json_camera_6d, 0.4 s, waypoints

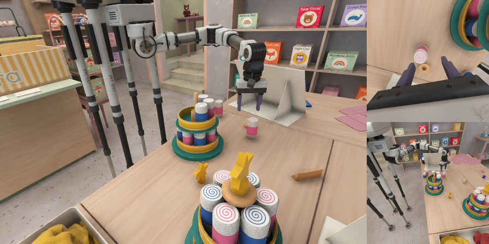R 276 -61 816, 6 87 48, -99 0 12, 66. Base. Camera 1274, -6 -87 -49
{"arm": {"position": [0.276, -0.061, 0.816], "rotation": [-0.102, 0.488, -0.867, -0.993, 0.002, 0.118], "gripper": 0.066}, "base": [0.000, 0.000, 0.000]}

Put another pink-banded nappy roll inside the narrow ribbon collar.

{"arm": {"position": [0.304, -0.029, 0.832], "rotation": [-0.132, 0.490, -0.862, -0.989, -0.007, 0.148], "gripper": 0.066}, "base": [0.000, 0.000, 0.000]}
